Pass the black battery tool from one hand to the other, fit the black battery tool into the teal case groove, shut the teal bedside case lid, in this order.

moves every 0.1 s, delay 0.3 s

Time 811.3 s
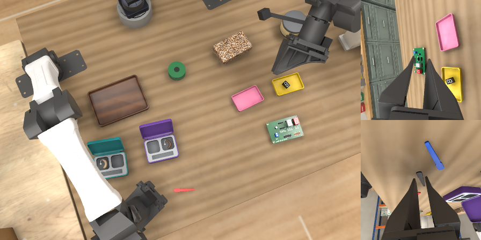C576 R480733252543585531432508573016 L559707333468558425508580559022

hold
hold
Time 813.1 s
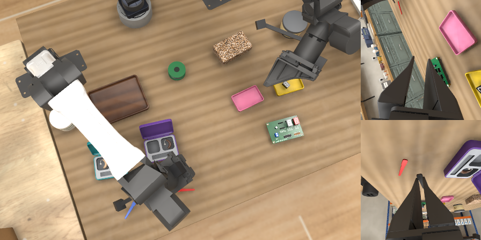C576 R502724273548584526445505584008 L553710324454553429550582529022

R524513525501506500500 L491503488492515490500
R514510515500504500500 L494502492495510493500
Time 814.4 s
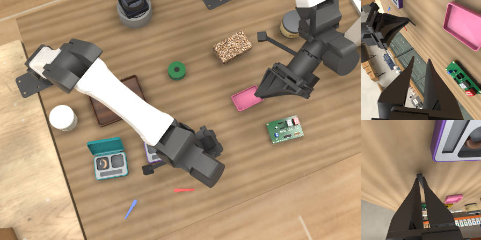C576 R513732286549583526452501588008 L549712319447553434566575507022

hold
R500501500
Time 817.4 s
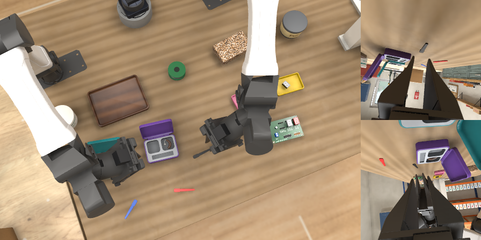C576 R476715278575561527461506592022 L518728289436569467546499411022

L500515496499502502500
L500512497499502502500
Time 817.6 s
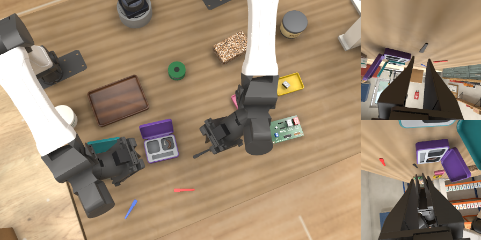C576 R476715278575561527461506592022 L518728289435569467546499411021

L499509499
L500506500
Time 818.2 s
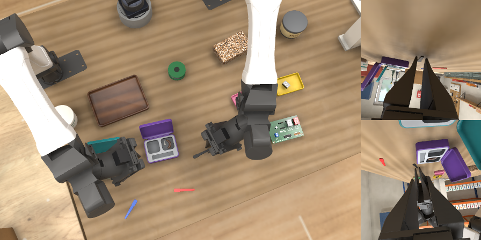C576 R476715278575561527461506592022 L518733288433567468543500410013

hold
L500503500500500499497
hold
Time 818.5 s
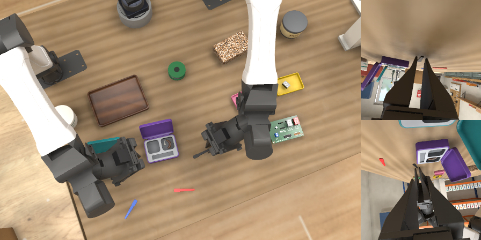C576 R476715278575561527461506592022 L518733288433566467543500410004

hold
L502503501501500499507
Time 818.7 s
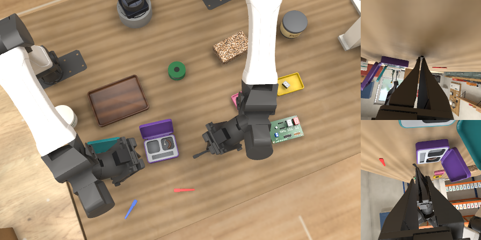C576 R476715278575561527461506592022 L518733288433566467543499410004

hold
hold
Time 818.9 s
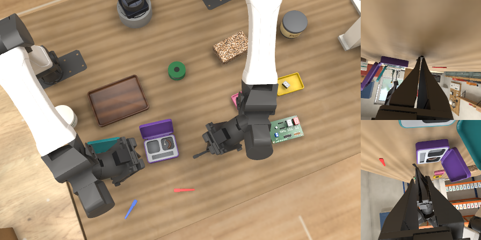C576 R476715278575561527461506592022 L518733288433566467543499410003

L501502501
hold
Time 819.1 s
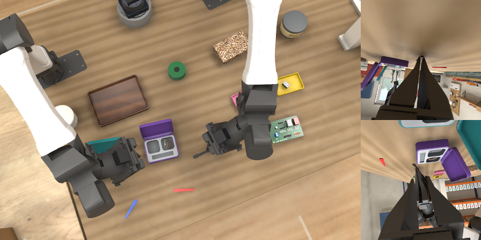C576 R476715278575561527461506592022 L518733288433566468543499410004

hold
L494492500500500500500
L486482499500501500500
R500499500 L472475496500501501500
L460473494500502501500
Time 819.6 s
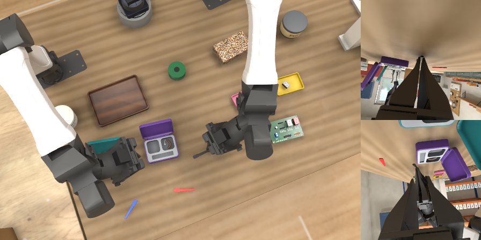C576 R476715278575561527461506592022 L517733288432566468543499410004

R500500500 L451474493499502501500
L449477492499502501500
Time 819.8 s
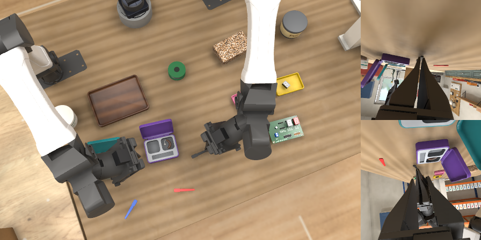C576 R476715278575561527461506592022 L514729287432566468542499409004

L453482493500502502500
L461486494500502501500
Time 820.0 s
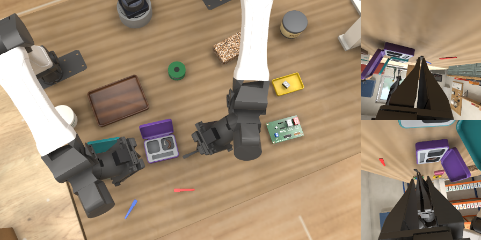C576 R476715278575561527461506592022 L506724286431565469541499409004

L475492496
hold
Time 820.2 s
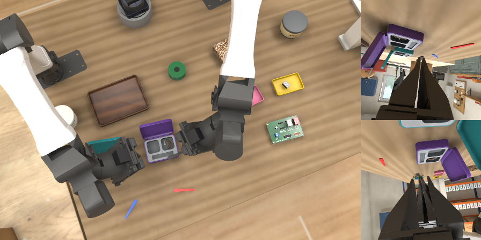C576 R476715278575561527461506592022 L496720284430564469540499408004

R500500500
hold
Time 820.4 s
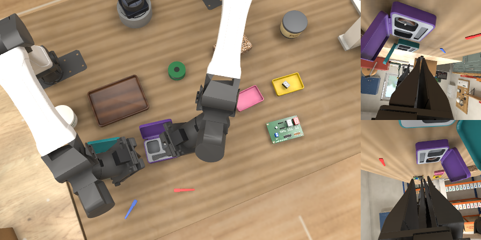C576 R476715278575561527461506592022 L489717283429564470538499408004

R501500500
R505501502501500499500
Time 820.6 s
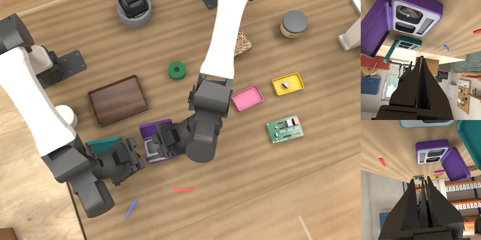C576 R476715278575561527461506592022 L488717283429564470538499408004

R509501504501500498500
R511501505500501498500
R511501505500501498500
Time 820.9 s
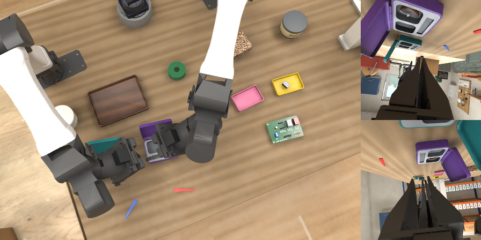C576 R476715278575561527461506592022 L488717283429564470538499408004

R508501504
hold
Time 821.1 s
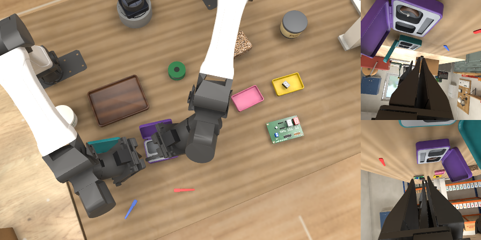C576 R478716279575560528461506592022 L488717283429564470538499407004

hold
hold
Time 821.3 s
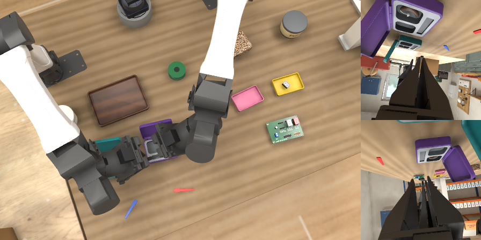C576 R480716280576559527462507592022 L488717283429564470538499408004

R501499500500500500486
hold
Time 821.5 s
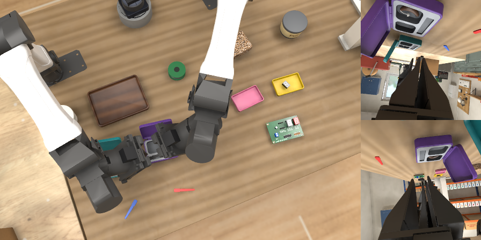C576 R480716280576559527462507592022 L488717283429564470538499408004

hold
R500500500500500500497
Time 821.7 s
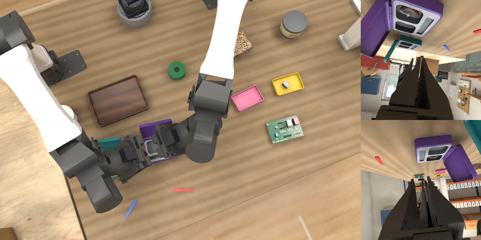C576 R481716280576559527462507592022 L488717283429564470538499408004

hold
hold
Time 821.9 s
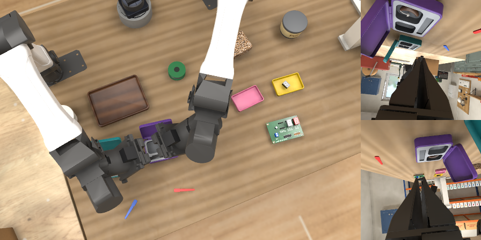C576 R481716280576559527462507592008 L488717283429564470538499408004

L500501500501500500518
hold
hold
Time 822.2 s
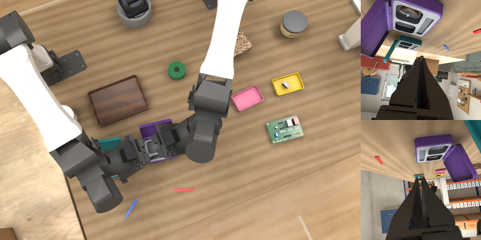C576 R481716280576559527462507592008 L488717283429564470538499408004

hold
R493500498500501500500 L506499505
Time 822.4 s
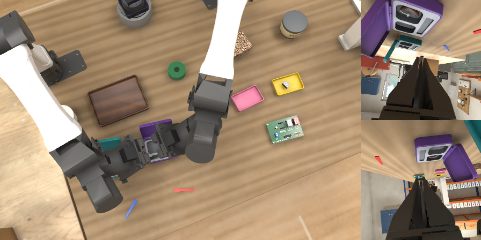C576 R481716280576559527462507592008 L488717283429564470538499407022

R481501495500503501500 L514496513
R468503491500506503500 L521489523
R456506487500510504500 L522480531
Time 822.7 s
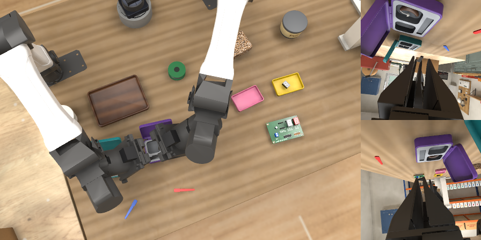C576 R480716280576559527462507592008 L488717283429564470538499408022

R448509486500512505500 L519473537499500501528
R445511486500513505500 L515470541
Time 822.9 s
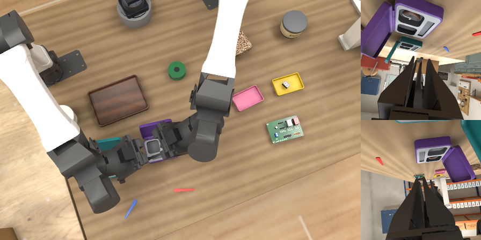C576 R476716279576559525464507593008 L491716286429564471538500408022

R453514488499511504500 L510476534500500500540
R467518491499508503500 L505487520500500500525
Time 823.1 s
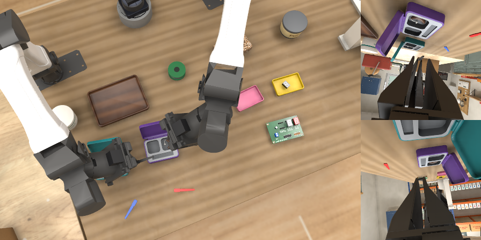C576 R467718276576562520471506595008 L495712292429564470538500408022

R480517495500505502500
R491510498500503501500
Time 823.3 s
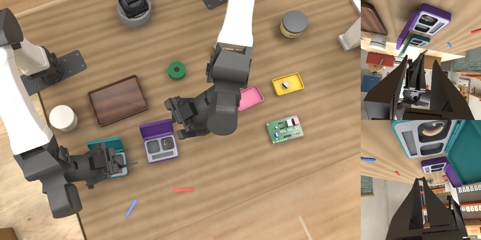C576 R455721273575565512480505598008 L498705301429563470538499408070

hold
hold
